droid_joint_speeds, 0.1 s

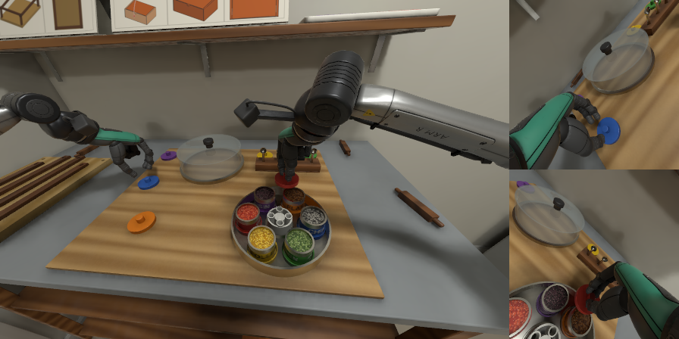R joints 111 34 -74 109 -118 89 -117, 571 -25 93, 1 0 -100, 99 17 1, 7, tips 14 35 124, 24 57 126, 6 58 125, -10 41 58, -21 41 53. L joints 113 78 -81 96 92 -64 -1, 608 380 65, 0 0 -100, -94 33 0, 26, tips 15 -26 125, 24 -67 125, 6 -67 125, -10 -40 66, -22 -39 60. Torso joints 92. Base. Camera 250 10 328, 81 10 -58, 10 -99 -4

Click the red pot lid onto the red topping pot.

[0.08, -0.38, -0.03, 0.25, 0.00, 0.31, 0.55, 1.00, 0.000, 0.000, 0.000, 0.000, 0.000, 0.000, 0.000, 0.000, 0.000, 0.000, 0.000, 0.000, -0.002, 0.004, -0.009, 0.00, 0.00, 0.00, 0.00, 0.00, 0.00, 0.00, 0.73, 0.000, 0.000, 0.000, 0.000, 0.000, 0.000, 0.000, 0.000, 0.000, 0.000, 0.000, 0.000, 0.000, 0.000, 0.000, 0.000, 0.000, 0.000, 0.00]
